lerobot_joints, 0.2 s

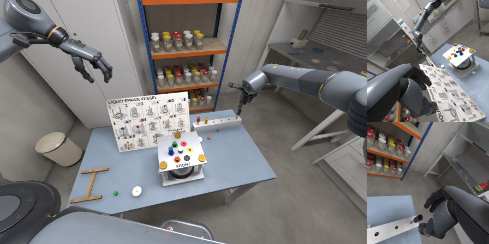R joints 91 45 -106 54 -97 49 -119, 748 -214 189, -1 0 -100, 92 -40 -1, 38, tips 17 20 124, 26 74 125, 6 74 125, -13 40 67. L joints 61 95 -56 70 -44 88 102, 523 421 411, 0 0 -100, -34 94 0, 40, tips 16 -18 123, 26 -75 125, 6 -75 125, -13 -40 67. Torso joints 718. Base. Head 10 48. Camera 128 14 671, 66 12 -74, 18 -98 0
{"right_j1.pos": 91.4, "right_j2.pos": 45.0, "right_j3.pos": -106.0, "right_j4.pos": 54.0, "right_j5.pos": -96.8, "right_j6.pos": 49.2, "right_j7.pos": -118.9, "right_grip.pos": 39, "right_thumb_x.pos": 16.6, "right_thumb_y.pos": 19.7, "right_thumb_z.pos": 123.9, "right_index_x.pos": 26.0, "right_index_y.pos": 73.9, "right_index_z.pos": 124.8, "right_middle_x.pos": 5.6, "right_middle_y.pos": 74.1, "right_middle_z.pos": 124.5, "right_ring_x.pos": -13.1, "right_ring_y.pos": 40.2, "right_ring_z.pos": 66.7, "left_j1.pos": 60.9, "left_j2.pos": 95.4, "left_j3.pos": -56.0, "left_j4.pos": 69.8, "left_j5.pos": -43.9, "left_j6.pos": 88.2, "left_j7.pos": 102.4, "left_grip.pos": 42, "left_thumb_x.pos": 16.5, "left_thumb_y.pos": -18.4, "left_thumb_z.pos": 123.4, "left_index_x.pos": 26.1, "left_index_y.pos": -74.7, "left_index_z.pos": 124.7, "left_middle_x.pos": 5.6, "left_middle_y.pos": -74.8, "left_middle_z.pos": 124.9, "left_ring_x.pos": -13.1, "left_ring_y.pos": -40.4, "left_ring_z.pos": 66.5, "t1.pos": 718.0, "forward.pos": 0.0, "left.pos": 0.0, "turn_left.pos": 0.0, "pan.pos": 10.3, "tilt.pos": 48.0}

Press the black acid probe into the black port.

{"right_j1.pos": 89.7, "right_j2.pos": 43.3, "right_j3.pos": -105.3, "right_j4.pos": 49.8, "right_j5.pos": -96.0, "right_j6.pos": 47.9, "right_j7.pos": -121.3, "right_grip.pos": 40, "right_thumb_x.pos": 16.5, "right_thumb_y.pos": 19.8, "right_thumb_z.pos": 123.9, "right_index_x.pos": 26.5, "right_index_y.pos": 73.8, "right_index_z.pos": 124.8, "right_middle_x.pos": 5.6, "right_middle_y.pos": 74.8, "right_middle_z.pos": 124.3, "right_ring_x.pos": -13.3, "right_ring_y.pos": 40.3, "right_ring_z.pos": 65.9, "left_j1.pos": 60.9, "left_j2.pos": 95.4, "left_j3.pos": -56.0, "left_j4.pos": 69.8, "left_j5.pos": -43.9, "left_j6.pos": 88.3, "left_j7.pos": 102.4, "left_grip.pos": 42, "left_thumb_x.pos": 16.6, "left_thumb_y.pos": -17.6, "left_thumb_z.pos": 123.2, "left_index_x.pos": 25.9, "left_index_y.pos": -74.9, "left_index_z.pos": 124.7, "left_middle_x.pos": 5.6, "left_middle_y.pos": -74.8, "left_middle_z.pos": 124.9, "left_ring_x.pos": -13.3, "left_ring_y.pos": -40.4, "left_ring_z.pos": 66.6, "t1.pos": 718.1, "forward.pos": 0.0, "left.pos": 0.0, "turn_left.pos": 0.0, "pan.pos": 10.2, "tilt.pos": 48.1}
